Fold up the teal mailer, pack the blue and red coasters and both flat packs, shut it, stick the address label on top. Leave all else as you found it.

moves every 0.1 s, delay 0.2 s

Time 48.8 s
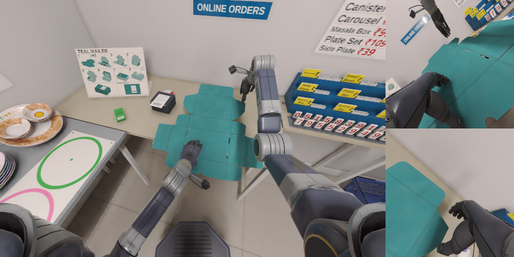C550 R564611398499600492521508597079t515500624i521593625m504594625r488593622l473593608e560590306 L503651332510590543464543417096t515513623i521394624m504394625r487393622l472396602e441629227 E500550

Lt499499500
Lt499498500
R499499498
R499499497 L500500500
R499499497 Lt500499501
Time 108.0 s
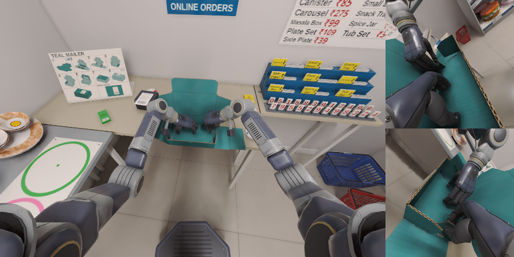C550 R523639368506596526403500524000t517540623i520554623m507551624r488551620l472553609e580608287 L489647366499599515400500492067t514494624i520411625m504412625r487411621l472409609e445613289 E500550

L496462496501495499500t501491500i500505500m500503499
L491458497500494498500t500497500i500504500m500503500
L481461497499493498500t500491500i500506500m500503500
L470468496499492498500t500502500i500500501m500501500
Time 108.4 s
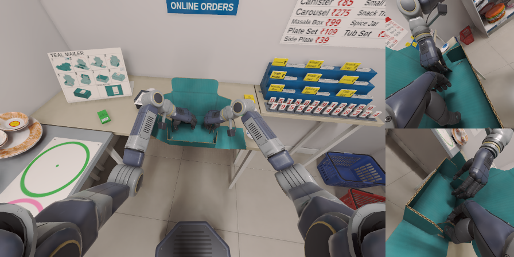C550 R523639368506596526403500524000t516541623i521554623m503551624r488551620l472553609e580608286 L488632364500599515401502486062t515491624i521415625m504414625r487414621l472412609e444612289 E500550

L459476495498492498500i500499500
L452482494498492497500
L450485494498492497500
Rt501522490i499487493 L449486494497492497500
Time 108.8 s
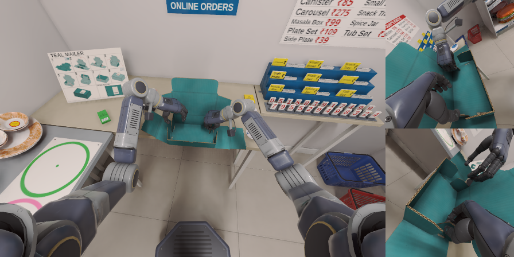C550 R523640368506596526403500524000t516541623i521554623m503551624r488551620l472553609e580608286 L476617362502599513403505474058t515489624i521417626m504416625r487415621l472413609e440611290 E500550

L449488495497492497500
L449493496498492496500
L449503499499491495500
L449511502499489493500
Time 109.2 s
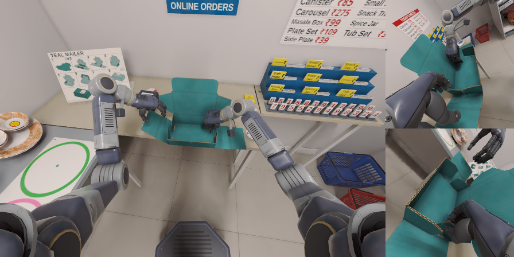C550 R523640368506597525403500524000t516541623i519554623m503551624r488551620l472553609e580608286 L453611359506599511408509462060t515491624i521416625m504415625r487415621l472413609e432610289 E500550

L453518503499489493500
L459524502501490493500
Rt501521491i501486494 L473536500502492494500
L487543499503493495500
